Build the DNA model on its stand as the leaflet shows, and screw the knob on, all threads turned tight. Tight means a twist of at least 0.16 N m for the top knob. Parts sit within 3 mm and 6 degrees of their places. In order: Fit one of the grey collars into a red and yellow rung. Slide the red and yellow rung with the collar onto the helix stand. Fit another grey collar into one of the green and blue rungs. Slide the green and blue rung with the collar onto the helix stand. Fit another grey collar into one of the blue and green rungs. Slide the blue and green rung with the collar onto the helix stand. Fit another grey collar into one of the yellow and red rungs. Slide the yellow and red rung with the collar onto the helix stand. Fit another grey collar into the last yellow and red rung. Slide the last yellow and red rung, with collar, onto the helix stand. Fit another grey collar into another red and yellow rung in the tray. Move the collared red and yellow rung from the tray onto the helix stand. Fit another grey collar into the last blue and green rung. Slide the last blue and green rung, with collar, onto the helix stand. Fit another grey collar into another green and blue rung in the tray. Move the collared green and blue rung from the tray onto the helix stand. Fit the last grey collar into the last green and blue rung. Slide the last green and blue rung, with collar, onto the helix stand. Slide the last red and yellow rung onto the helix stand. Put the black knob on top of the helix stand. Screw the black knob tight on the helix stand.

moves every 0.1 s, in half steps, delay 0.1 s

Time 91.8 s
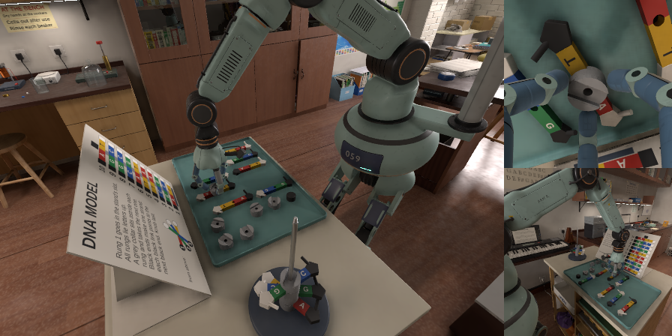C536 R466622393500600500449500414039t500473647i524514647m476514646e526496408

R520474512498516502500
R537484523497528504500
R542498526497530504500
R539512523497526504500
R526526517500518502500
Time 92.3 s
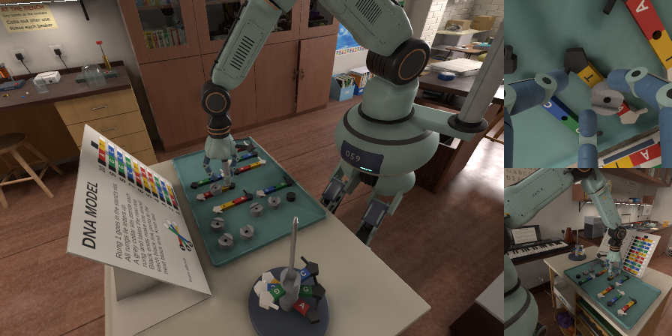C536 R474618398497600498433496426039t500472647i524514647m476514646e531488410

R515536509500510500500
R506536503
R502526500
R500516500
R500506500
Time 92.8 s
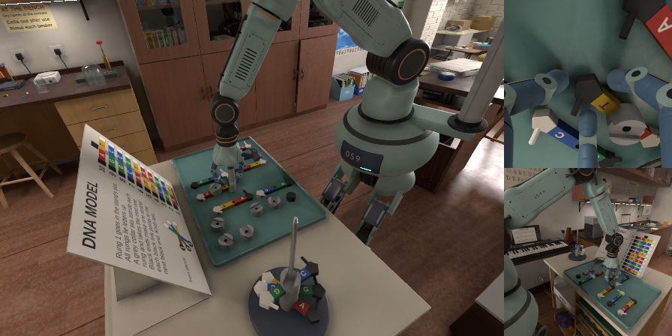C536 R477626400496600498428496430039t500472647i524514647m476514646e529491410

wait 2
Rt500505500i495497500m504498500
hold
Rt500505500i495497500m504498500
Rt500505500i495497500m504498500
Rt500505500i495497500m504498500
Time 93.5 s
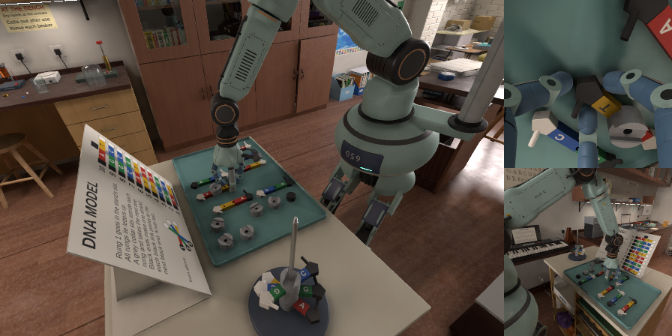C536 R477626400496600498428496430030t500476647i520511647m480512646e528491410

Rt500505500i495497500m504498500
Rt500506500i495497500m504497500
Rt500501499i499500499m504497500
Rt500506497i493496496m506497497
Rt500510495i486492492m511495494
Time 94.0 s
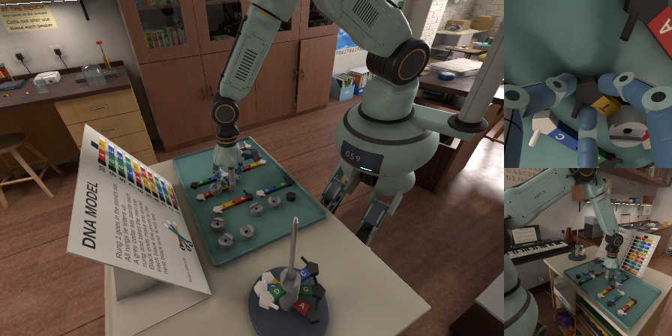C536 R477626400496600498428496430022t500481648i516509648m484509647e529491410

Rt500514493i482489489m515493490
Rt500513494m515493492
R500496500
R500490500i483489490m514494493
R500482500
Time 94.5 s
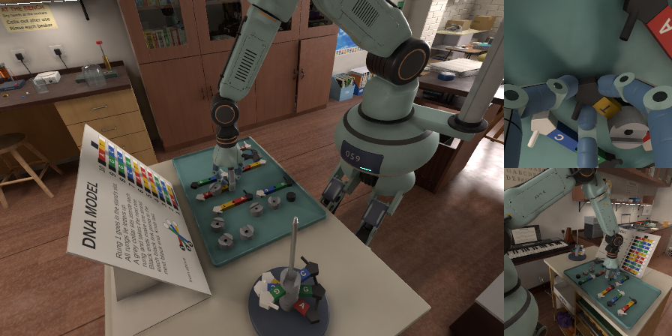C536 R477626400496600498428496430018t500482646i515509647m485508645e529491410

R500476500
R502476500
R502480500
R500486500
hold
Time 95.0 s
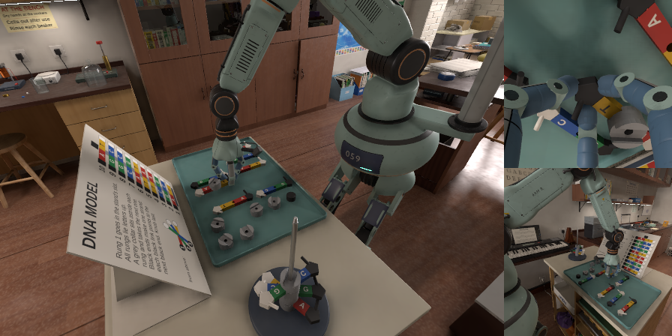C536 R477621400496600498428496430018t500482646i515509647m485508645e531487411

hold
hold
R503494492500498500500i484488490m515495493
R509486483500496500500
R515476470500492500500
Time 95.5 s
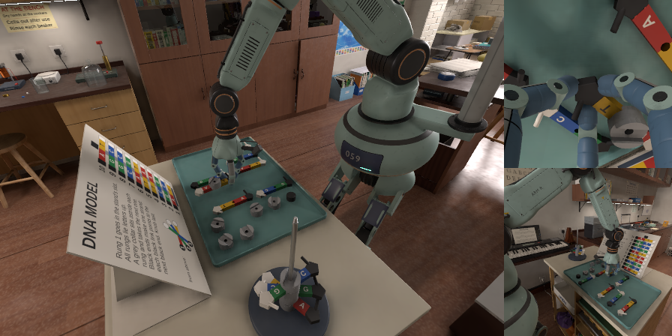C536 R477619399496600498429496430018t500482646i515509647m486508645e532487411

R522464455498490500500
R531452438498486500500
R537442427498482500500
R540438422498482500500
R541434418498480500500
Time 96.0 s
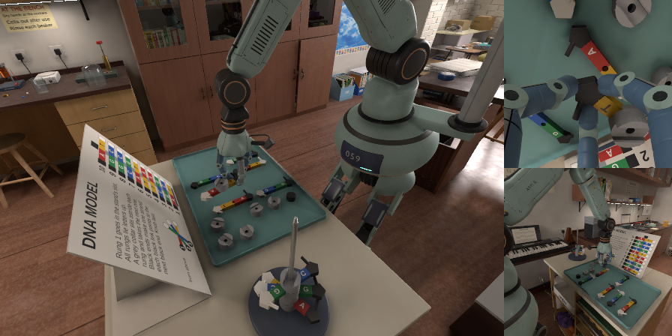C536 R485606383497600496439495421018t500482646i516509647m486508645e541479407

R541434418498480500500
R540434420500480498500
R541434418498480498500
R540436420498480498500
R540436420498480500500
